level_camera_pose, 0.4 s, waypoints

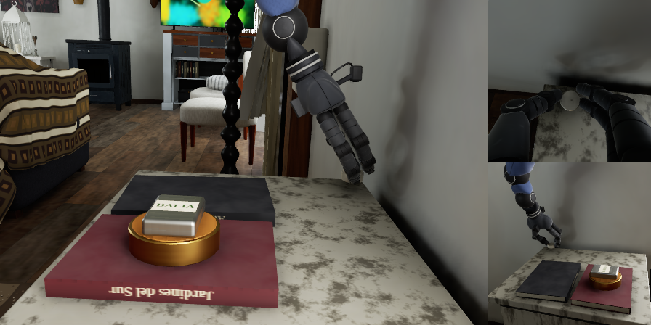R 202 196 732, 51 85 -10, 0 -11 -99, 27, tips 0 -24 176, 15 21 177, -15 29 179. Camera 238, 1 26 96, 100 -4 0
R551549433551585490500489401027t500500500i500500500m500500500

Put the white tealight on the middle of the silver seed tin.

R542534424551585489497489401013t500504500i500503501m500493498
